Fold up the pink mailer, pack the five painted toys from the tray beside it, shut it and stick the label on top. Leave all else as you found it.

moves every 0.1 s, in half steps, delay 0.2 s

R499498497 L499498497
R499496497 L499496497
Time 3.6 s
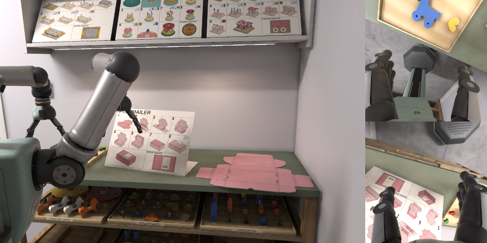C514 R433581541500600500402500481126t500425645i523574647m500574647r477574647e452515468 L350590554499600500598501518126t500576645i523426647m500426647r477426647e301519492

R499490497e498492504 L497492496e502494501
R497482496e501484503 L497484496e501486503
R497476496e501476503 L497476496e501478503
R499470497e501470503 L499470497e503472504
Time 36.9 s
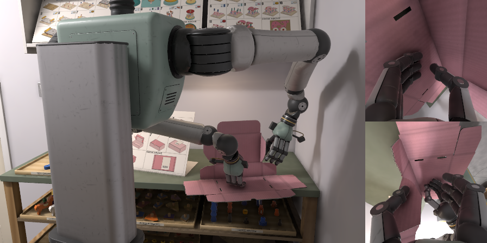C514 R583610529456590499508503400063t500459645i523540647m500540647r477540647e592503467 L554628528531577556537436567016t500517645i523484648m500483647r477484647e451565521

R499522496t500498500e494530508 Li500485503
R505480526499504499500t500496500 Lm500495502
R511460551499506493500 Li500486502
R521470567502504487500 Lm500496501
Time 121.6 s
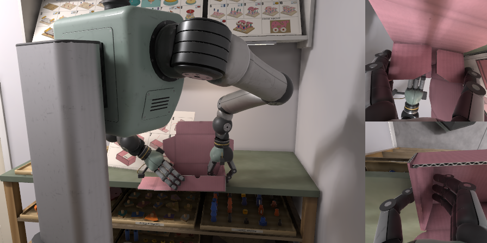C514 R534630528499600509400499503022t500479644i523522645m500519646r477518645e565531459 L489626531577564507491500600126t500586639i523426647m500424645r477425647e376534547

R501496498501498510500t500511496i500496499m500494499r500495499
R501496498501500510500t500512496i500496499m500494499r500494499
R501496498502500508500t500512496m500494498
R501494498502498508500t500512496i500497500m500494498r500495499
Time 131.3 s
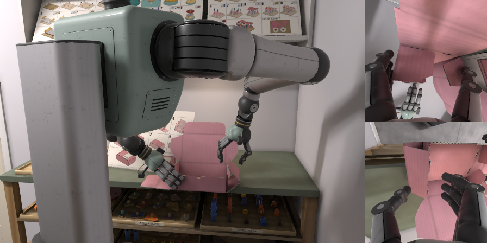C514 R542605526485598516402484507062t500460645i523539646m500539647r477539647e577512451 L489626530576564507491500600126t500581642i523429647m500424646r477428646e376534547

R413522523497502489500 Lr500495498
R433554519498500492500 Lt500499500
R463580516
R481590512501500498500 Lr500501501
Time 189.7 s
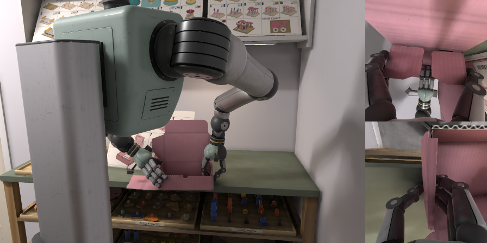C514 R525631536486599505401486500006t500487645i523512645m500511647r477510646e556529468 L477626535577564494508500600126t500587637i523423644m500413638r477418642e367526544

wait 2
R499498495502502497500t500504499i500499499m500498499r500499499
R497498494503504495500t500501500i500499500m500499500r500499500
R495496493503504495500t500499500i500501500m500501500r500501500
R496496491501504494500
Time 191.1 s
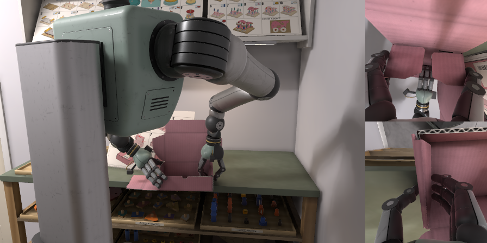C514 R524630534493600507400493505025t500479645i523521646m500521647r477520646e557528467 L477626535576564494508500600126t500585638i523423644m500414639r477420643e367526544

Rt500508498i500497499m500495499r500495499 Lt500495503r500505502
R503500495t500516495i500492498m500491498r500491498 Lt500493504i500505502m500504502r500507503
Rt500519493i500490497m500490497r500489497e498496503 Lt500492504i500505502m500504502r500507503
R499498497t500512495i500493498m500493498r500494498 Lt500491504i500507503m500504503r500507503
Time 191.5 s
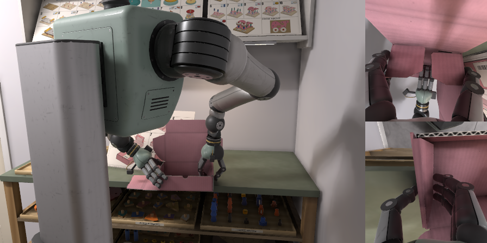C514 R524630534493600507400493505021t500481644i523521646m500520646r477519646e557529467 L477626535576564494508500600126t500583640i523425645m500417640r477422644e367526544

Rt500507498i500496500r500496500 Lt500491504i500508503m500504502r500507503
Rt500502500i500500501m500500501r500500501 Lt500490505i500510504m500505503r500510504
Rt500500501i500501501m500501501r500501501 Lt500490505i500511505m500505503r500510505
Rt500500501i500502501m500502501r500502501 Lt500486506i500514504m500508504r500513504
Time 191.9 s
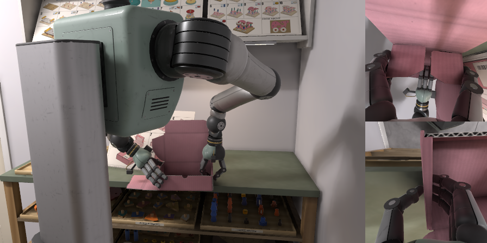C514 R525630534494600507400493505008t500487643i523514645m500513645r477512645e557528467 L476626534576564494508500600126t500579642i523427646m500421643r477424645e366526544

Rt500499500i500503501r500502501 Lt500485506i500516503m500509504r500514504
Rm500502501 Lt500484506i500516503r500515504
Rr500502500 Lt500483506i500516503m500508503
Rt500501500 Lt500482506m500508503
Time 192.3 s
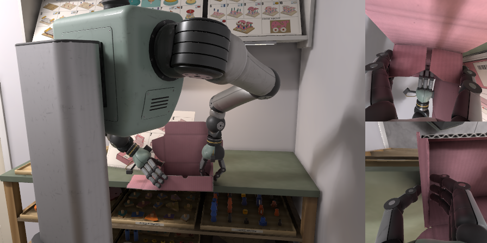C514 R524630534494600507400493505014t500483645i523517646m500515646r477514646e557528467 L476626534576564494508500600126t500578643i523430647m500426645r477427646e366526544

Rt500501500m500501500 Lt500481507i500517504
Li500518504m500509504r500514504
Rt500501500i500501500 Lt500480507i500519504m500510504r500515504
hold
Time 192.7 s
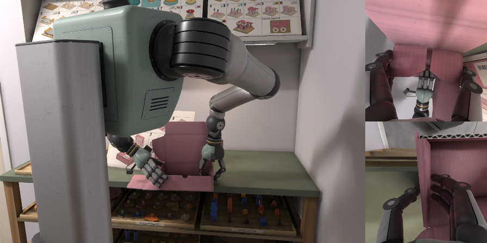C514 R524630534493600507400493505017t500482645i523518646m500517647r477516646e557528467 L476626534577564493508500600126t500578643i523430647m500426646r477427646e367526544

R502500497498500496500t500499500i500502500m500502500r500503500 Lt500478507i500520504m500512504
R504500498495500493500t500495500i500504500m500505500r500506501
R505498496496502491500t500493500i500505500m500507500r500507501 Lt500477507i500521504m500513504r500516504
R503490495496502491500r500506500
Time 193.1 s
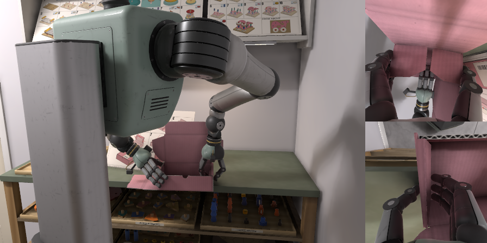C514 R524630534495600506400495504019t500481645i523519646m500518647r477517646e555527469 L477626534577564493508500600126t500578643i523431647m500427646r477428646e367526544

R504464493i500503500 Lt500476507i500523504m500513504
R502436492 Lt500477507i500522504
R502422492 Lt500478507m500512504r500515503
R501428494e512450503 Lt500479507i500521504r500514503
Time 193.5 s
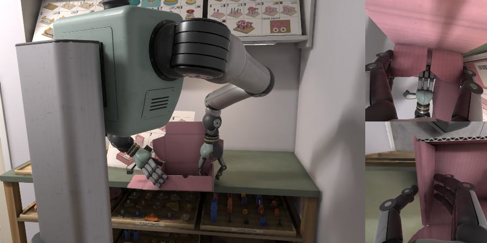C514 R525625533500600504400500505031t500475645i523524647m500524647r477524646e556523470 L477626534577564493509500600126t500578643i523431647m500428646r477428646e367526544

R500458496e504464505 Lt500480507r500513503
Lt500481507m500511504r500512503
Li500520504
Lt500481507r500511503
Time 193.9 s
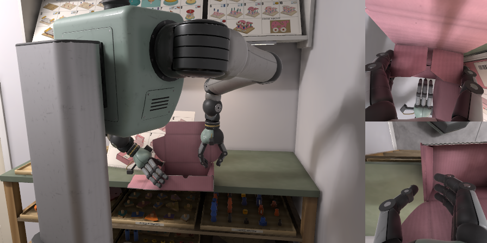C514 R525614532500600504400500505032t500475645i523524647m500524647r477524646e558516469 L477626534577564493508500600126t500579642i523431647m500428646r477429646e367526544

Lt500481507r500510503
hold
R499498497
hold
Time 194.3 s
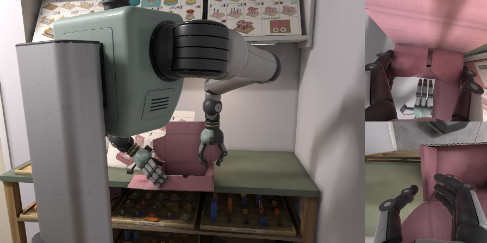C514 R525614533500600504400500505032t500475645i523524647m500524647r477524646e558516470 L477626534577564493508500600126t500579642i523432647m500428647r477429646e367526544

R499498497
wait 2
R500500493522500499500
R500502488544502495500
R500502484553504496500 Lt500480507i500521504m500512504r500509503
R497502485553504496500
R495504488553502496500
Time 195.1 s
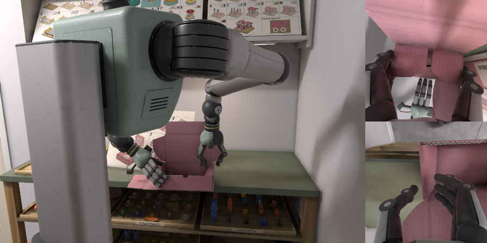C514 R525614532503596529400501507032t500475645i523524647m500524647r477524646e569519459 L477626534577564493508500600126t500579642i523432647m500428647r477429646e367526544

R494510490551502495500e541534433
R495514493545500494500e527532446 Lt500479507i500522504m500513504
R496516495539498492500e515540453
R498520496534498489500e507542465
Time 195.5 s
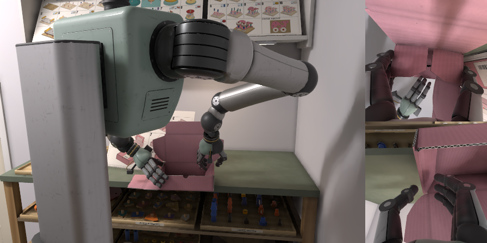C514 R524615531506581558400501509032t500475645i523524647m500524647r477524646e578526445 L477626534577564493508500600126t500579642i523432647m500429647r477429646e367526544

R499526497521500487500e493532492
R497528498511500485500
R495518501
hold
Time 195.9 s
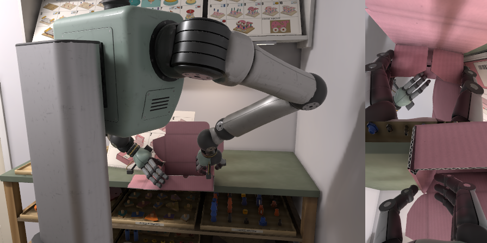C514 R523620530513567573401509510032t500475645i523524647m500524647r477524646e577533443 L477626534577564493508500600126t500579642i523432647m500429647r477429646e367526544

R501498498
Lm500514504r500508502
Rt500501500i500498500m500498500r500499500
Ri500495500m500495500r500496500
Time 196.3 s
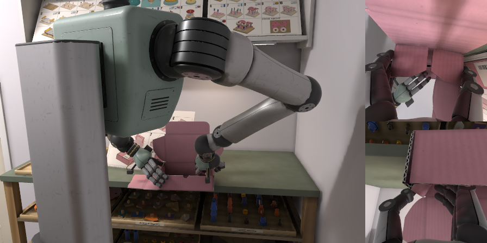C514 R523621531514567573401510510032t500474645i523524647m500524647r477524646e577533443 L477626534577564493508500600126t500579642i523432647m500429647r477429646e367526544

Lt500481507i500521504r500507502
R501498498i500495500m500495500r500496500
R504498498i500499500m500495500r500496500
Rm500495500r500496500
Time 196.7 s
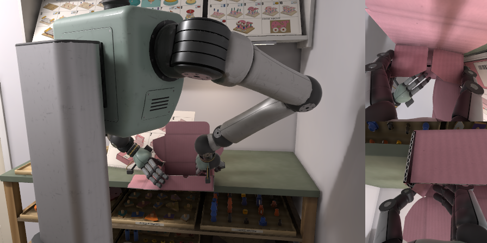C514 R523621531514567573401510510027t500475645i523520647m500519647r477520646e577533443 L477626534577564493508500600126t500580642i523432648m500429647r477429646e367526544

R504500498502500501500i500501500m500495500r500496500
Rm500495500r500496500 Lt500480507i500520504m500512504r500506501
Rm500495500r500496500
R502498497m500495500r500496500
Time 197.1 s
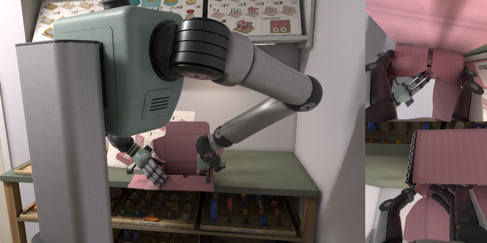C514 R524621531513566574401509510021t500475645i523522647m500514647r477516646e577533443 L477626534577564493508500600126t500580642i523432648m500429647r477429646e367526544

R504498498m500495500r500495500
R504498498499500502500m500499500
Rr500495500
R504498498r500495500 Lt500482507i500519504r500505502
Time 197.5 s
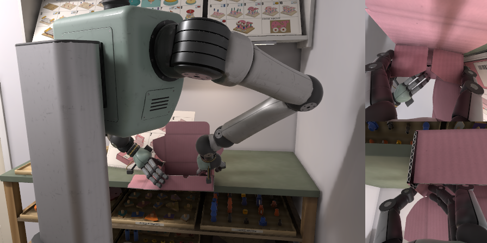C514 R524621531513567573401509509019t500475645i523522647m500511648r477511646e577533442 L477626534577564493508500600126t500580642i523432648m500429647r477429646e367526544

Rm500499499r500495500 Lm500512504
R504498498502500501500t500501500i500498500m500497499r500501500 Lt500481507
Rt500512496i500492498m500492497r500496498 Lt500480507i500520504
R504498498t500523491i500486495m500486494r500491495 Lt500479508i500521504m500514504
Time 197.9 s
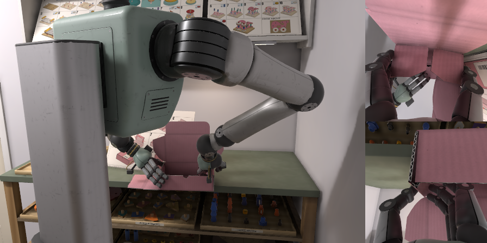C514 R524621531513567573401508510019t500475645i523523647m500512647r477507647e578533442 L477626534577564493508500600126t500580642i523432648m500429647r477429646e367526544

Rt500529486i500483494m500482492r500486493 Lr500506502
Rt500523488i500487495m500483492
R502498497t500522489i500492497m500482492r500487494 Li500522504
R502496497499500502500i500495499r500486494 Lt500477508m500515505
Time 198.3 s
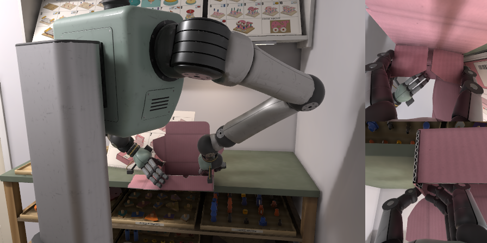C514 R525621531513567574401508509004t500486642i523511644m500508646r477503644e578532442 L477626534577564493509500600126t500580642i523432648m500429647r477429646e367526544

hold
R504498498m500482492 Li500523504m500516505r500507502
Lt500476508i500524504m500517505
R504498498501502503500
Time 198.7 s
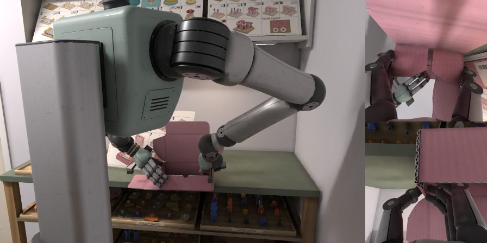C514 R525621531512567573401507509004t500486642i523511644m500507646r477503645e578532441 L477626534577564493509500600126t500580642i523432648m500429647r477429646e367526544

hold
R505498496r500485492
hold
R504498498
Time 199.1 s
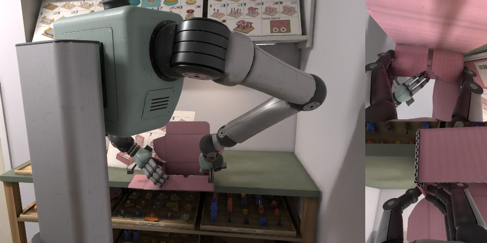C514 R525621531511567574401506509004t500486642i523511644m500507647r477503645e579532441 L477626534577564493509500600126t500580642i523433648m500429647r477429646e367526544

R504498498
R505498499
R506496497
R506496497501502503500
hold
R506498497500502504500t500520490i500496499m500481490r500484492
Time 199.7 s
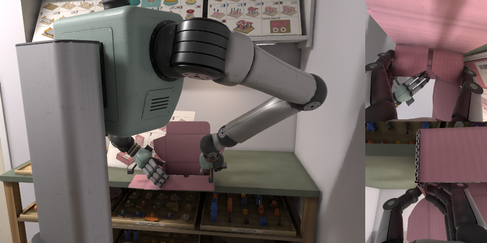C514 R526621531510567574401505509004t500486642i523511644m500507647r477503645e579532440 L477626534577564493509500600126t500580642i523433648m500429647r477429646e367526544

R506498497500502507500
R506496497500502507500
R506496497500502507500
R505496499502502508500 Li500524504m500518505r500505502
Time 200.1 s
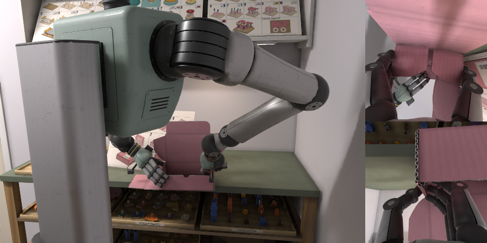C514 R526621530508567574400502509004t500486642i523510645m500507647r477503645e580532439 L478626534577564493509500600126t500580642i523433648m500429647r477429646e367526545

R505496499501502510500
R505496496499502509500i500498499r500483491
R504496498500502507500
Lt500475508i500525504r500506501
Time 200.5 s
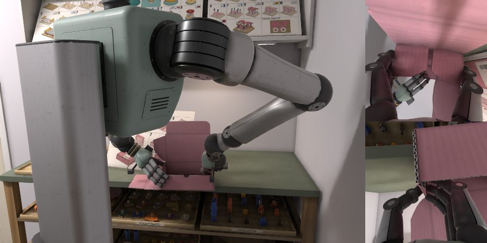C514 R526620530503567574400496508004t500486642i523510645m500507647r477504645e581532436 L478626534577564493509500600126t500580642i523433648m500430647r477429646e367526545

Rt500522489m500479489r500481490
hold
hold
R505498499499488502500 Lt500488505i500513503m500509503r500503501
R506498497499474502500e511476493 Lt500500501i500500501m500500501r500500501
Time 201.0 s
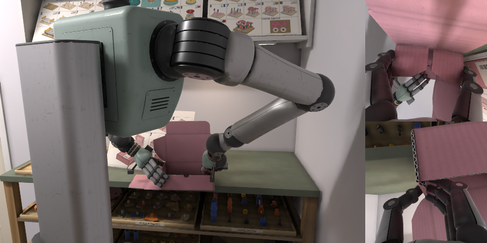C514 R526620530502567575401494508003t500486642i523510644m500507647r477504645e581532436 L478626534577564493509500600126t500580642i523433648m500430647r477429646e367526544

R506498497500480500500 Lt500501500i500499500m500499500r500499500
Ri500496499m500478488
hold
hold
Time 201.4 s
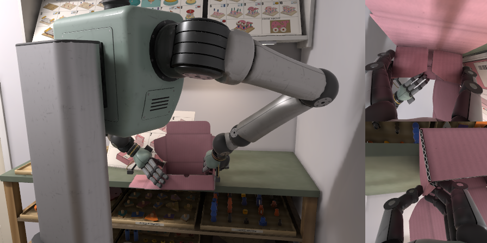C514 R527620531492567574400493495003t500487642i523511645m500507647r477502645e583528435 L477626535576564493508500600126t500583642i523431648m500428647r477429646e367526544

R499500497500494500500
R501502498500490500500
R502506497501492498500 Lt500498500
R500508496500498496500 Lt500498501
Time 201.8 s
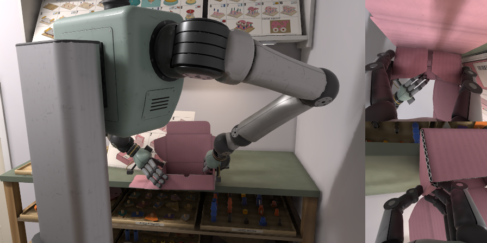C514 R527620531490567574400494492003t500487642i523511645m500507647r477501644e583528434 L477626535576564494508500600126t500582642i523431648m500428647r477429646e367526544

R498510496499500495500
R498512496499500495500 Li500502501
R498516496499500495500
R499520495497500494500
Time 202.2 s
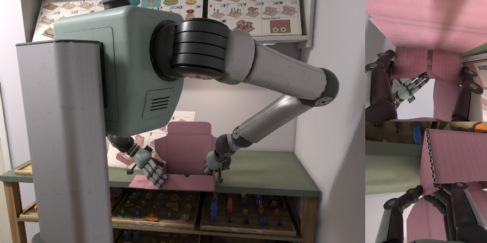C514 R527621531491567574401497490002t500487642i523511645m500507647r477501644e583528435 L477626534576564494508500600126t500582642i523431648m500428647r477428646e367526544

R499520495 Lm500501500
Rt500522488i500489495m500482492r500488495
hold
hold
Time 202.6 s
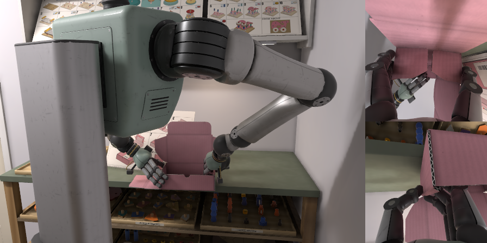C514 R527622531493567574400500491002t500487642i523511645m500507647r477501644e582529436 L477626534576564494508500600126t500582642i523431648m500429647r477428646e367526544

Lt500497501i500502500
R499516495
R499506495
R499502495e498494508
R498502496498504499500 Lt500498502
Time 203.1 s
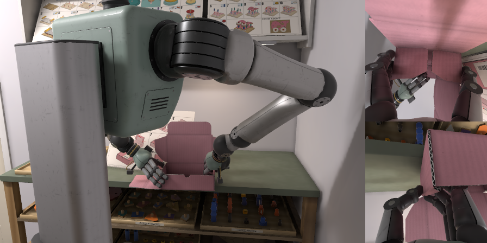C514 R527622531493567574400500491002t500487642i523511645m500507647r477501645e582529436 L477626534576564494508500600126t500581642i523431648m500429647r477428646e367526544

R496502495500508500500
R496504495500508500500 Li500503501m500501501
R498504496498508499500
R498504496498508499500
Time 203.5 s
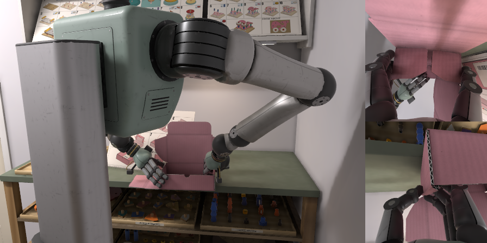C514 R527621531495567574400500494002t500487642i523511645m500507647r477501645e582529437 L477626535576564494508500600126t500582642i523431647m500429647r477428646e367526544

Lt500497501m500501500
hold
Ri500492496r500487493 Lt500497501i500503501
Lt500497501
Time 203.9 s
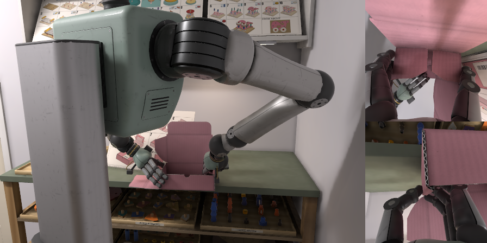C514 R527621531499567574400500498003t500487642i523510645m500507647r477501645e581530437 L477626535576564494508500600126t500582642i523431648m500429648r477428646e367526544

hold
Rm500507499
hold
Rm500507499
Ri500491496m500508499
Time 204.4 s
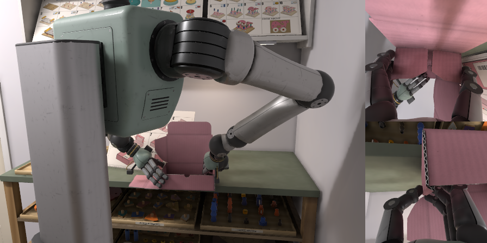C514 R527621531499567574400500498006t500487642i523510645m500510646r477502645e581530437 L477626535576564494508500600126t500582642i523432648m500429647r477428646e367526544

Rm500511501r500485492
Ri500490496 Lt500497502i500503502
hold
Lt500496502
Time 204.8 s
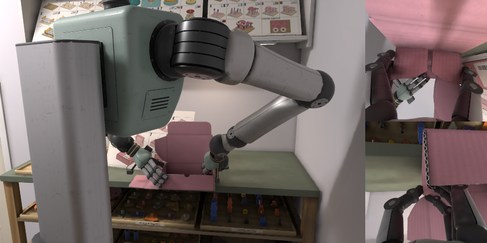C514 R527621531499567574400500498016t500487642i523511645m500521647r477502645e581530437 L477626535576564494508500600126t500582642i523431648m500429647r477428646e367526544

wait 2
R498508496
R498512496 Li500503500
R499514495 Li500504500
R499518495497502501500
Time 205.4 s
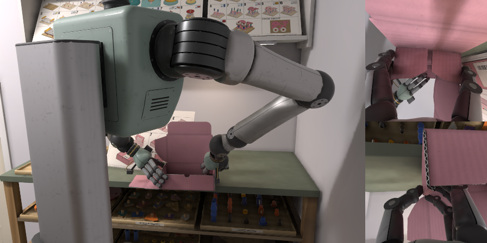C514 R527622531499567575400500498018t500488642i523510645m500523647r477502645e581530437 L477626535576564494508500600126t500581642i523431649m500429647r477428646e367526544

R499522495
R497524494 Li500503501
R497524494
hold
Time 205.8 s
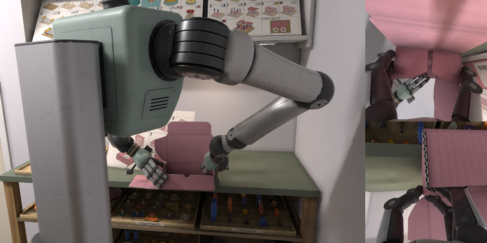C514 R527622531499566575400500499018t500488642i523510645m500523647r477503645e581531437 L477626534576564494508500600126t500582642i523432648m500429647r477428646e367526544

hold
hold
R497520494
R497514494
R497510494
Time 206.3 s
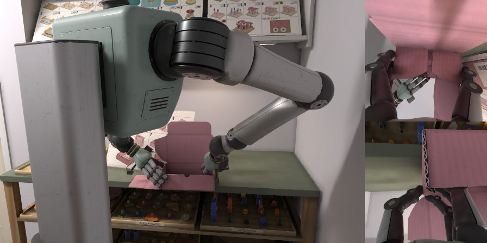C514 R527622531499566575400500499018t500488642i523510645m500523647r477503645e581531437 L477626534576564494508500600126t500582642i523432648m500429647r477428646e367526544

R497506494
hold
R496506495
hold
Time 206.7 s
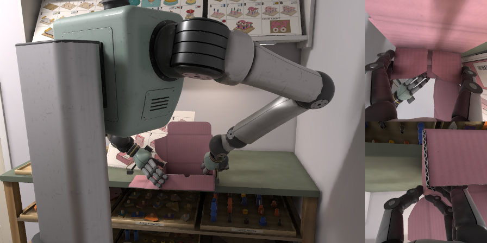C514 R527622531499567574400500499018t500488642i523511645m500523647r477503645e581530437 L477626535576564494508500600126t500581642i523431648m500429647r477428646e367526544

hold
Ri500506499
Ri500509499
hold
Ri500504501 Lm500501501
Ri500498501 Li500504502
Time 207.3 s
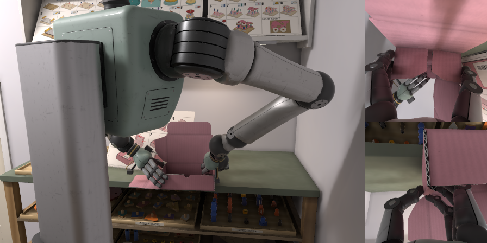C514 R527622531499567574400500499017t500489642i523518644m500523647r477504645e581530437 L477626535576564494508500600126t500581642i523431648m500429647r477428646e367526544

Ri500496501
hold
Li500504501
Lm500502500
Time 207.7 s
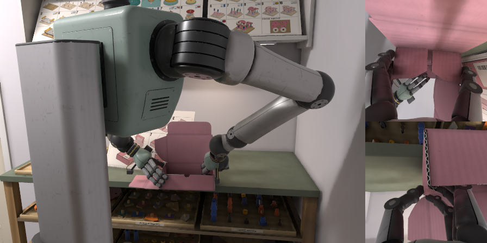C514 R527622531499567574400500499017t500489642i523515645m500523647r477504645e581530437 L477626535576564494508500600126t500581642i523432648m500429648r477428646e367526544

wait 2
R496512495
R496516495
R496522495
R496526495
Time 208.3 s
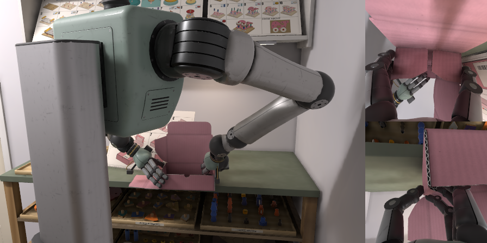C514 R527622531499566575400500499017t500489642i523515645m500523647r477504645e581530437 L477626535576564494508500600126t500581642i523432648m500430648r477428646e367526544

R495526493
hold
hold
R495520493e494504510
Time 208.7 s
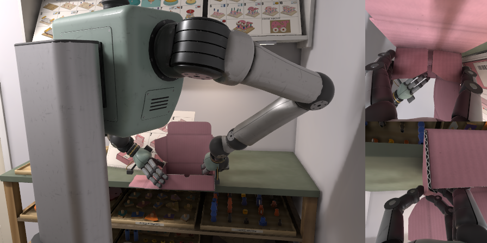C514 R527622531499566575400500499016t500489641i523515645m500523647r477505645e581531437 L477626534576564494508500600126t500582642i523432648m500430648r477428646e367526544

R495516493 Li500503500
R494510494
R494506494
Lm500500501
hold
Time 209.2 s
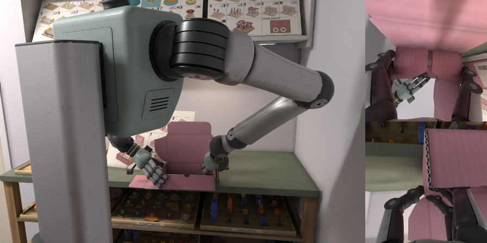C514 R527622531499566575400500499016t500489641i523515645m500523647r477505645e581530437 L477626535576564494508500600126t500582642i523432648m500430647r477428646e367526544

hold
Ri500492501
Li500503501m500502500
Lt500495503i500503502
Ri500491500
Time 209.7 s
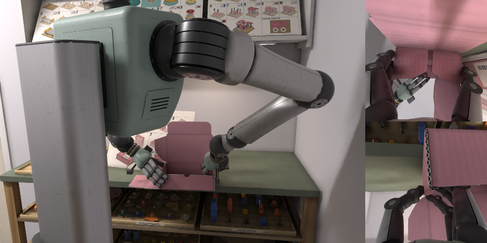C514 R527622531499567574400500499016t500489641i523513647m500523647r477504645e581530437 L477626535576564494508500600126t500582642i523432647m500429648r477428646e367526544

Ri500491499
Ri500490497 Li500504501
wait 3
R496512495
R497518494
